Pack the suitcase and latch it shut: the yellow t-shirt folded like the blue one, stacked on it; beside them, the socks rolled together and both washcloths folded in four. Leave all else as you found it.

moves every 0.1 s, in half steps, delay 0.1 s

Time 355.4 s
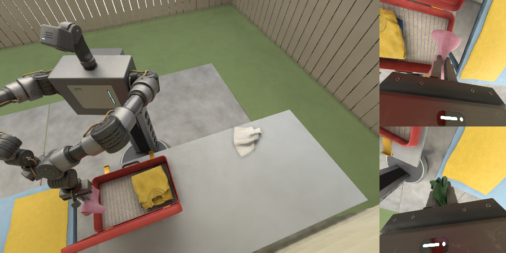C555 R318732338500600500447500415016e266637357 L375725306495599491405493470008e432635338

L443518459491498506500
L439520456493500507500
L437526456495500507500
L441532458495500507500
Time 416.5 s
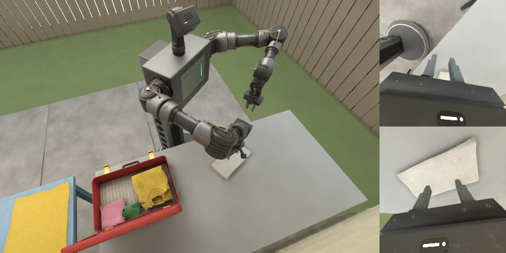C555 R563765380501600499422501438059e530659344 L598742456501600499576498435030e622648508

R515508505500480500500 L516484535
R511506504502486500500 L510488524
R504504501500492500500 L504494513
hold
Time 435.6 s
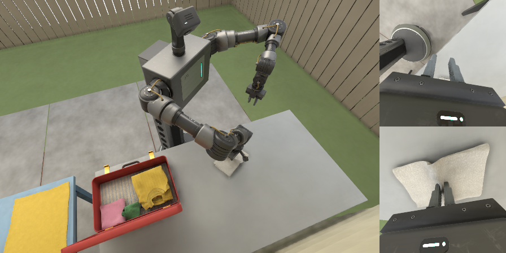C555 R564779382500600500429500430008e531673347 L601739462500600500577500437030e621647514

R500452500
R500452500500500500500
R500452500
R500452500 L500500500
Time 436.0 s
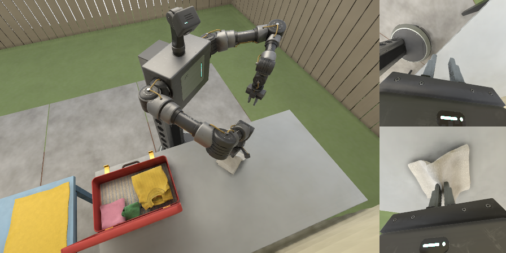C555 R564768382500600500430500429008e530664344 L601739463500600500577500437030e621647514

R500452500
R498454500e497460495
R500454500500498500500
R500454500
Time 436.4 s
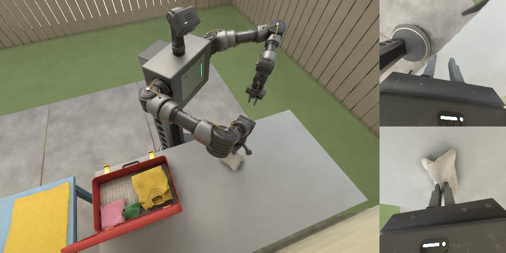C555 R564760382500600500430500429008e530658343 L601739463500600500577500437030e621647514

R498454500500496500500
R497454495500494500500
R495456495500492500500
R493456493500492500500
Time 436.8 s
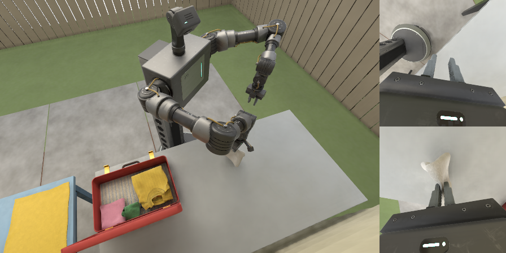C555 R564750381500600500432500427008e528649342 L601739463500600500577500437030e621647514

R490456490500492500500
R488456488502492500500
R486456487502492500500
R485456485500492500500
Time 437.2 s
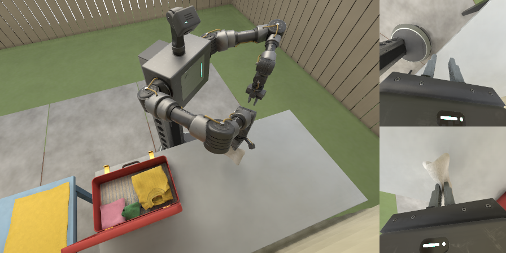C555 R562742380500600500436500424008e525644340 L601739463500600500577500437030e621647514

R483458483500492500500e478458490
R483458483500492500500e476462487
R481458482500492500500e474464487
R483460483500492500500e474472485
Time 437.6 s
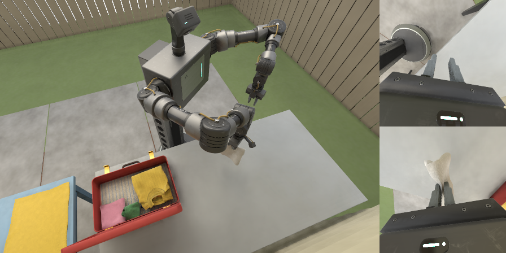C555 R559733376500600500440500420008e520636337 L601739463500600500577500437030e621647514

R485468483500494502500e478476488
R488474488502494502500
R491482492
R495490495
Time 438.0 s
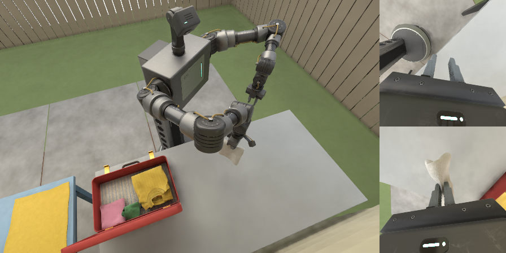C555 R556726373500600500443500418008e516631335 L601739462500600500577500437030e621647514

hold
hold
R500500500500498498500
hold
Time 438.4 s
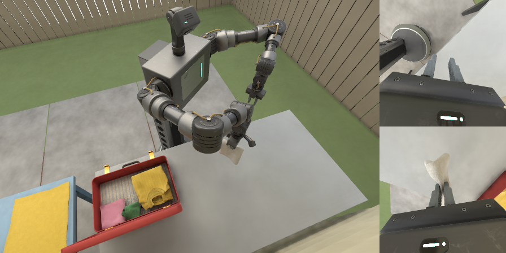C555 R555725372499600501444500417008e515630334 L601739463500600500577500437030e621647514

hold
hold
hold
hold
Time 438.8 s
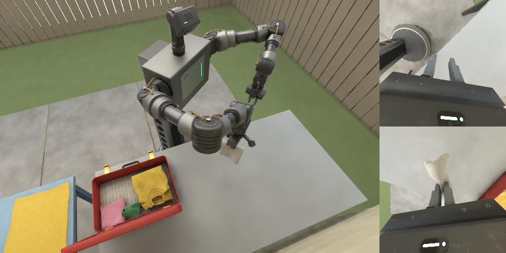C555 R555725372500600501444501417008e515631334 L601739463500600500577500437030e621647514

hold
hold
hold
hold
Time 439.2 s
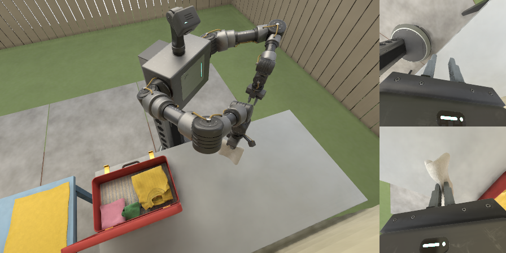C555 R555725372500600501444501417008e515631334 L601739463500600500577500437030e621647514

hold
hold
hold
hold
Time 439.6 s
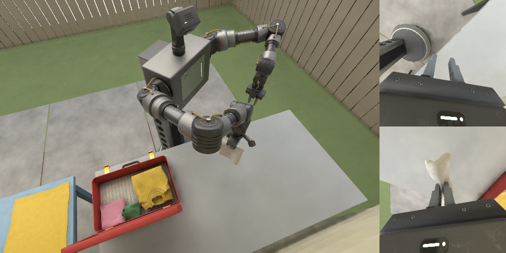C555 R555725372500600501444501417008e515631334 L601739463500600500577500437030e621647514

hold
hold
B500500501
B500500510
B500500524
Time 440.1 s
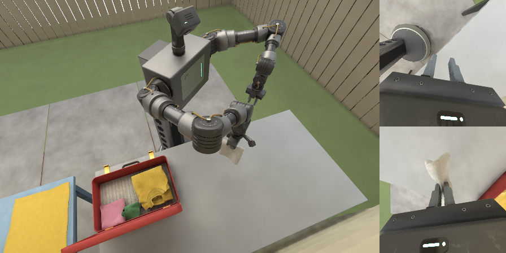C555 R556725373500600501445501417008e516631334 L601739463500600500578500437030e621647515

R502500502 B500500541
L501500506 B500500554
R503498507 B500500564
B500500571
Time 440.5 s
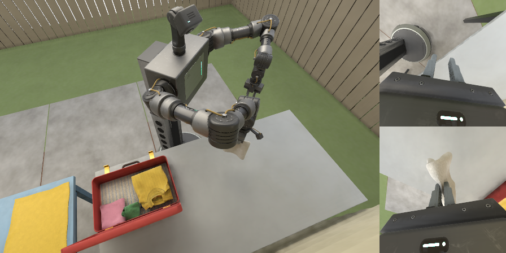C555 R569725386500600501457501410008e534631341 L600739482500600500586500449030e612647536

R500498502 L500500502 B500500574
R500500500500498500500 L498500500500498500500 B500500575
B500500571
B500500564
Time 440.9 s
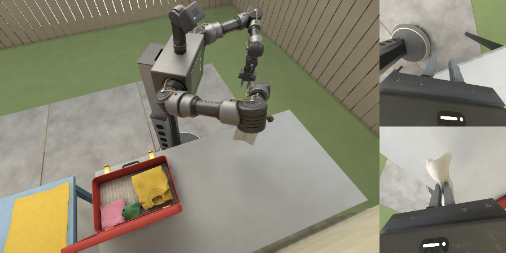C555 R584725407500600500478500402008e560631357 L594739508500600500595500469030e594647563

L500498500 B500500553
B500500540
R497500495 L501498496500502500500 B500500523
R497500493 B499500509
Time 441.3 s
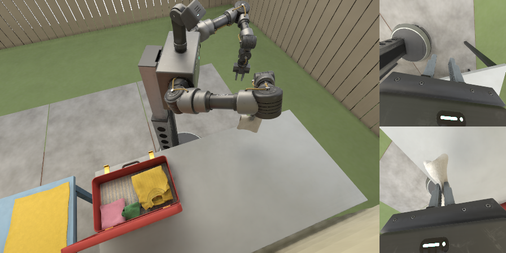C555 R590725421500600500490500400008e572631368 L588739522500600500598500481030e581647577

L501500494 B493500501
B484500499
B474500499
B464500500
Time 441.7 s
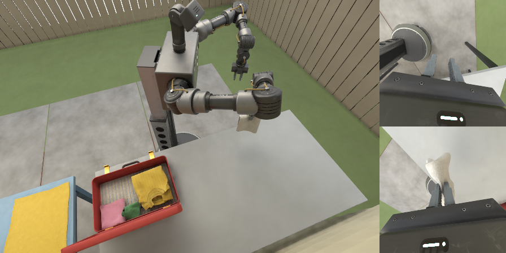C555 R585726421499600501490500400008e566631368 L583740522500600500598500481030e575647578

B455500500
B446500500
B441500500
R498498498500500500500 B435500500
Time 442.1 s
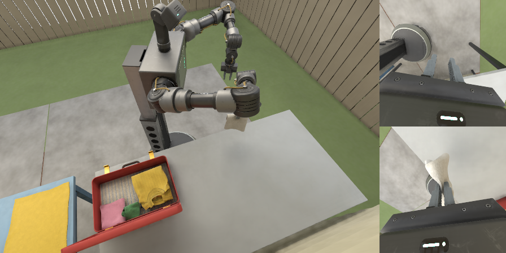C555 R566725423500600500490500400008e552631370 L564740524500600500598500481030e560647579

B431500500
B429500500
R496498501 B428500500
B429500500
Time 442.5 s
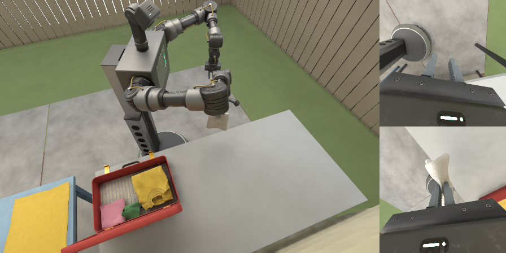C555 R537725426499600500490500401008e524631372 L535739527500600500598500481030e532647582

B432500500
B436500500
B442500500
B449500500
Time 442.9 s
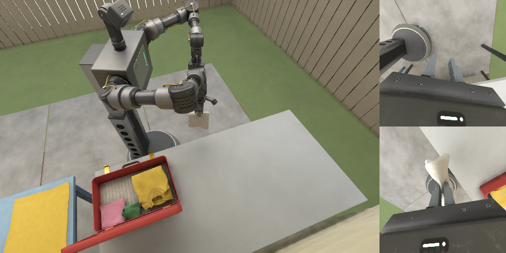C555 R506725429500600500490500401008e489631376 L504739530500600500598500481030e498647586

B456500500
B466500500
B475500500
B486500500
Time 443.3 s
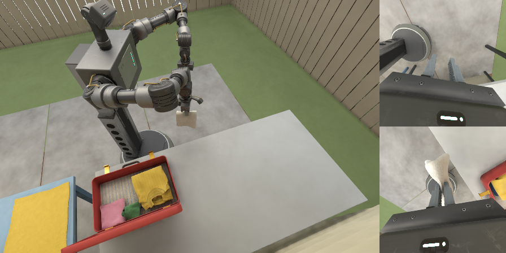C555 R492725431500600500490500401008e476631377 L490739532501600500598499481030e485647587

B495500499
B500500494
B500500485
B500500475
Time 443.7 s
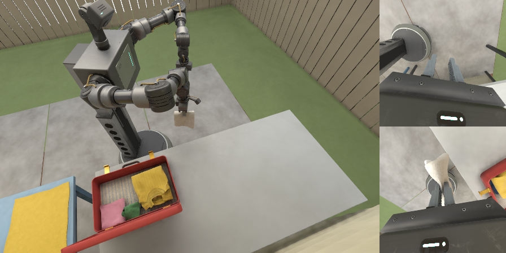C555 R490725430499600500489500401008e472631377 L489740531500600500598500480030e482647587

B500500466
L497496495 B500500458
R499500496 B500500450
B500500443
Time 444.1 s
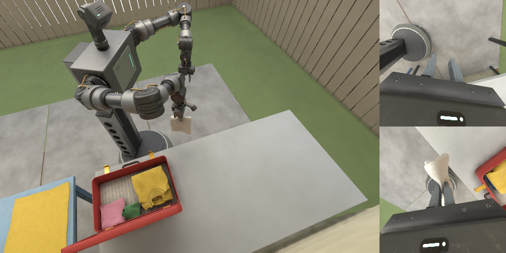C555 R483725416500600500477500403008e459631366 L495739517500600500595500468030e496647572

R500500498500502500500 B500500436
L498500498 B500500430
B500500424
R498500498 B500500421
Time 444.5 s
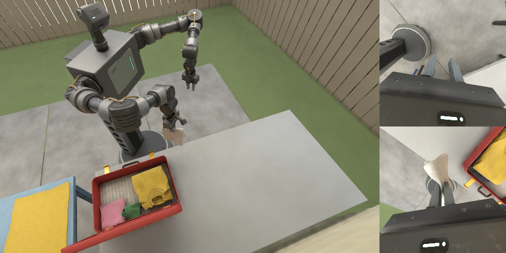C555 R471725399500600500461500408008e442631355 L500739496500600500588500452030e508647554

R498500498500502500500 B500500418
B500500416
L500500500 B500500414
B500500414
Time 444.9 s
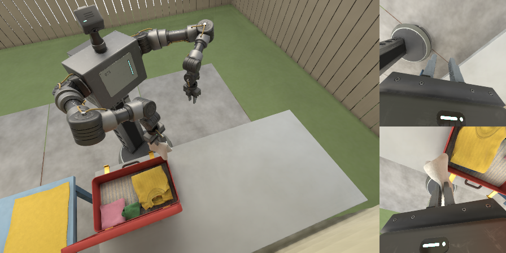C555 R447725376500600500437500422008e404631341 L501739462500600500572500430030e526647512

B500500415
B500500416
B500500420
B500500423
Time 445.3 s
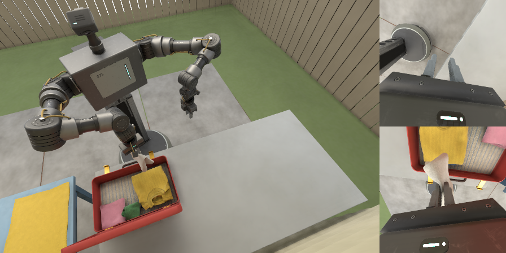C555 R424725363500600501422500437008e378631339 L495739436500600500555500417030e530647484

B500500428
B500500434
B500500441
B500500447
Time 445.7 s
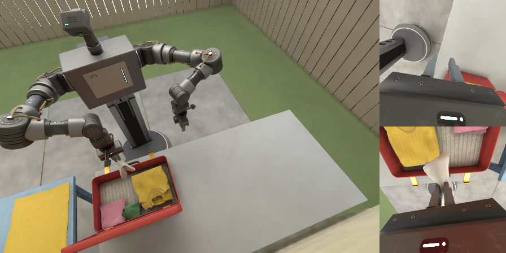C555 R398725356500600501410500457008e344631343 L483739410500600500535500406030e527647445

R502500502 L502498502 B500500455
B500500463
L502500502 B500500472
R502498500 B500500481
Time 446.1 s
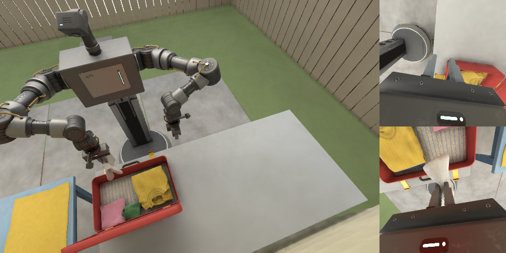C555 R385725354500600501406500466008e332631346 L476739400500600500525500403030e523647431

R504498501 B500500490
L502500502
hold
hold
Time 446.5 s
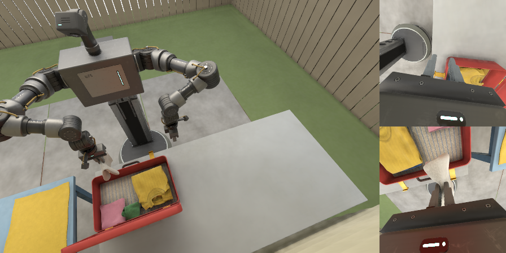C555 R383725354500600501405500469008e327631348 L474739397500600500523500403030e522647426

R500500500
hold
hold
hold
